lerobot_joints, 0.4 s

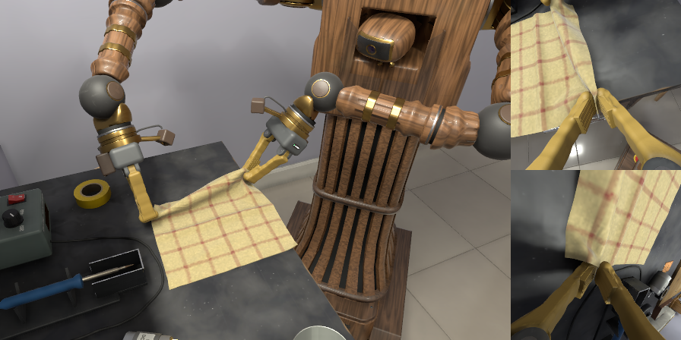R joints 100 51 55 73 -41 -42 38, 597 -320 773, 32 49 -81, 56 59 58, 1. L joints 69 0 91 97 33 66 56, 425 -196 773, 46 -50 -73, -74 -68 0, 2. Torso joints 274. Camera 997 23 1261, -74 -27 -62, -36 93 2
{"right_j1.pos": 100.2, "right_j2.pos": 50.9, "right_j3.pos": 54.9, "right_j4.pos": 73.0, "right_j5.pos": -41.3, "right_j6.pos": -41.8, "right_j7.pos": 37.7, "right_grip.pos": 1, "left_j1.pos": 68.7, "left_j2.pos": -0.2, "left_j3.pos": 90.5, "left_j4.pos": 97.3, "left_j5.pos": 33.4, "left_j6.pos": 66.3, "left_j7.pos": 55.7, "left_grip.pos": 2, "t1.pos": 273.6}

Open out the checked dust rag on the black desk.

{"right_j1.pos": 100.1, "right_j2.pos": 50.8, "right_j3.pos": 54.9, "right_j4.pos": 72.7, "right_j5.pos": -41.2, "right_j6.pos": -41.9, "right_j7.pos": 37.6, "right_grip.pos": 0, "left_j1.pos": 68.7, "left_j2.pos": 0.0, "left_j3.pos": 90.5, "left_j4.pos": 97.3, "left_j5.pos": 33.5, "left_j6.pos": 66.1, "left_j7.pos": 55.5, "left_grip.pos": 0, "t1.pos": 273.6}
